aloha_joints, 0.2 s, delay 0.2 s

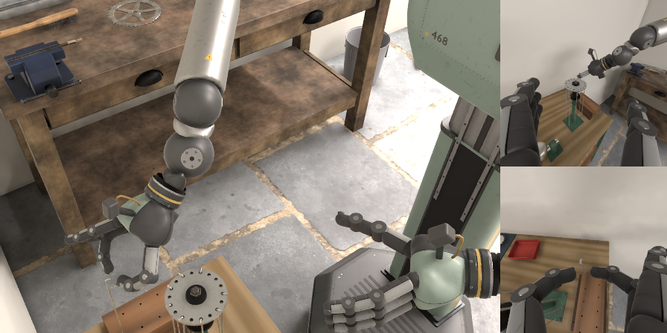R joints 101 18 -124 78 -29 -22 -131, 798 -67 1058, 74 16 -65, 20 -98 -1, 19, tips 0 -19 129, 23 98 134, 0 17 131, -23 103 129. L joints -47 106 18 130 19 -3 172, 554 174 1193, 68 -70 -20, -71 -70 3, 126, tips 0 76 145, 23 -74 147, 0 -74 147, -23 -74 147. Torso joints 834. Base. Camera 867 410 1761, -40 -57 -72, -83 56 1
[-0.816, 1.853, 0.317, 2.273, 0.332, -0.047, 3.004, 1.00, 0.000, 0.076, 0.145, 0.023, -0.074, 0.147, 0.000, -0.074, 0.147, -0.023, -0.074, 0.147, 1.759, 0.306, -2.170, 1.355, -0.509, -0.376, -2.294, 0.15, 0.000, -0.019, 0.129, 0.023, 0.098, 0.134, 0.000, 0.017, 0.131, -0.023, 0.103, 0.129, 0.834, 0.000, 0.000, 0.000]

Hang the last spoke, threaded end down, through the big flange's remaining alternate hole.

[-0.817, 1.854, 0.317, 2.273, 0.333, -0.048, 3.003, 1.00, 0.000, 0.076, 0.145, 0.023, -0.074, 0.147, 0.000, -0.074, 0.147, -0.023, -0.074, 0.147, 1.730, 0.275, -2.179, 1.277, -0.483, -0.345, -2.316, 0.15, 0.000, -0.019, 0.129, 0.023, 0.102, 0.129, 0.000, 0.018, 0.131, -0.023, 0.103, 0.129, 0.834, 0.000, 0.000, 0.000]
